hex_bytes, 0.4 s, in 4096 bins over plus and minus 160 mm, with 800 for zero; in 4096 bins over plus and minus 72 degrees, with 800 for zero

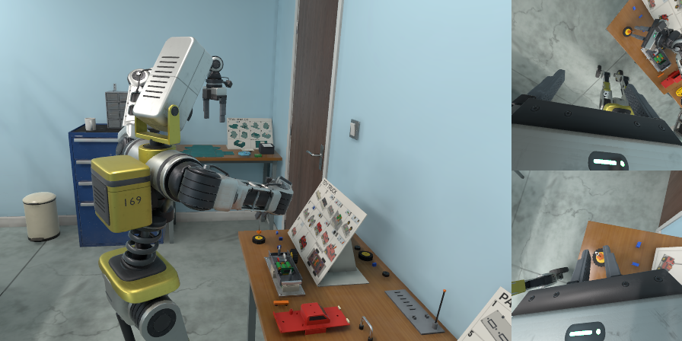R 44 595 1428, -35 79 50, 83 1 56, 24. L -162 202 1490, 0 100 0, 62 0 -79, 110. Base. Camera 721, 1 27 96, 100 -4 0

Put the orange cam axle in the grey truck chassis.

7FA7FF82C800800800C86800800800800800800000800800800
